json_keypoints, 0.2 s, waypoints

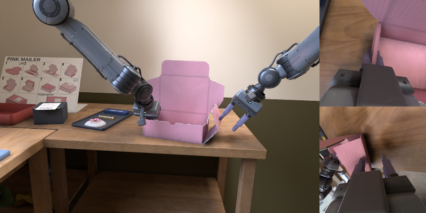R 260 -146 868, 3 57 -82, -5 -82 -57, 51. L 274 154 826, 62 -2 -79, -5 -100 -1, 13. Base. Camera -635 -127 1130, 94 26 -24, 27 -96 2
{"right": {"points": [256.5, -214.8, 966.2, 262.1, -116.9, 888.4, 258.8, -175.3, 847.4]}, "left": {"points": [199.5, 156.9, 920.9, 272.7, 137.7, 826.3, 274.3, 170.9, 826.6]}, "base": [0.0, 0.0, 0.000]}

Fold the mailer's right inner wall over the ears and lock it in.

{"right": {"points": [258.3, -188.9, 977.1, 263.9, -90.8, 899.4, 260.6, -149.3, 858.3]}, "left": {"points": [199.6, 157.5, 909.7, 276.6, 143.4, 818.0, 277.7, 167.1, 818.4]}, "base": [-0.1, 0.0, 0.000]}
